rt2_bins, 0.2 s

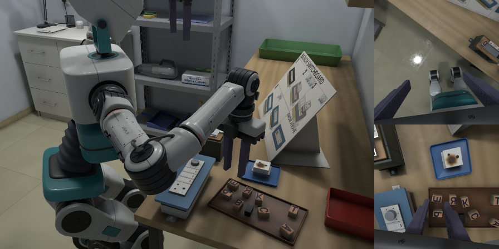R 333 -445 77, 1 1 -100, 43 -90 0, 36. L 367 69 340, 0 0 -100, 0 -100 0, 128. Base. Camera -47 -1021 595, 33 81 -49, 93 -38 1

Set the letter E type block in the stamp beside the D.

0 128 128 122 128 128 126 184 128 128 128 128 128 128 0 128 128 128
